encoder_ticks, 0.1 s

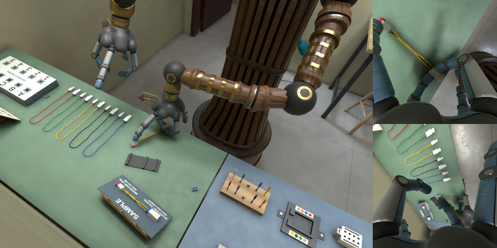R joints 68 86 -86 120 70 -86 -61, 674 -368 1013, 34 -7 -94, -35 92 -20, 30, tips 0 -25 163, 143 0 160, 0 25 162, -146 0 158. L joints 9 64 -86 89 56 -87 147, 655 -156 801, 16 -7 -98, -37 -93 0, 13, tips 0 16 161, 139 0 161, -1 -17 161, -115 0 177. Torso joints 292. Base. Camera 1151 198 1577, -57 -29 -77, -51 86 6
2824,3029,1070,3410,2848,1066,1351,30,0,-25,163,143,0,160,0,25,162,-146,0,158,2151,2779,1067,3063,2680,1056,3718,13,0,16,161,139,0,161,-1,-17,161,-115,0,177,292,0,0,2048

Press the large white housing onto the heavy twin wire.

2824,3029,1070,3410,2848,1066,1351,30,0,-25,163,147,0,157,0,26,163,-145,0,158,2151,2779,1068,3063,2681,1055,3718,0,0,13,159,140,0,160,-1,-11,158,-115,0,177,292,0,0,2048
